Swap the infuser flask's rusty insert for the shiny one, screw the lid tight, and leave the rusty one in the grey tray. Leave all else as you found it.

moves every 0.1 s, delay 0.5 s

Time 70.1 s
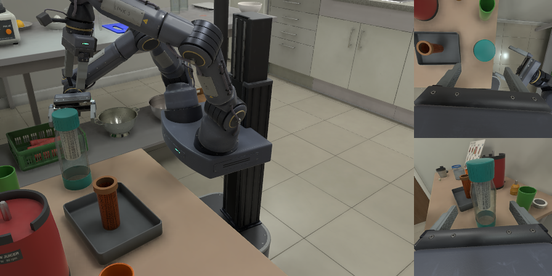C529 R399624500523520405403500476109e451569556 L413585482478597490443495582090e498558479

hold
hold
hold
hold
hold
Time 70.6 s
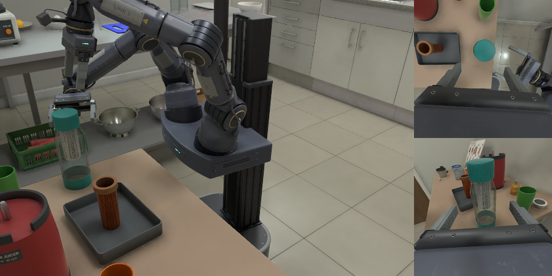C529 R399624500523520405403500476109e451569556 L413585482478597490443495582090e498558479

done
